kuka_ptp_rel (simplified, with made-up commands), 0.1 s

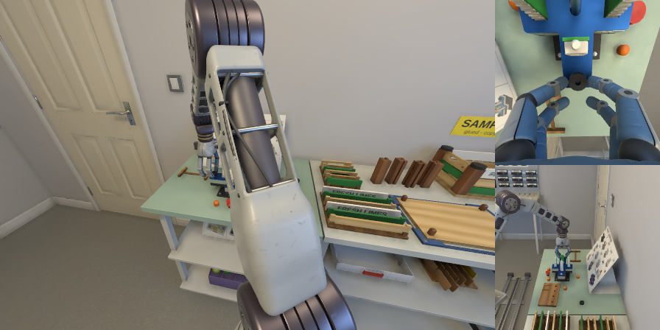R joints 30 32 95 0 53 -146, 816 -293 90, 0 0 -100, -44 90 0, 27, tips 18 -22 147, 18 21 147, -18 21 147, -18 -21 147. Torso joints 315. Base. Head -52 31. Camera 295 119 511, 52 -68 -51, -79 -61 0

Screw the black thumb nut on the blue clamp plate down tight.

PTP_REL {A1 -0.02, A2 0.00, A3 0.00, A4 -0.01, A5 0.01, A6 -1.47}
GRIP(31.5)
SET_thumb({thumb_x 0.0, thumb_y -2.0, thumb_z 0.0})
SET_index({index_x 0.0, index_y 3.1, index_z 0.1})
SET_middle({middle_x 0.0, middle_y 2.0, middle_z 0.0})
SET_ring({ring_x 0.0, ring_y -2.9, ring_z -0.1})
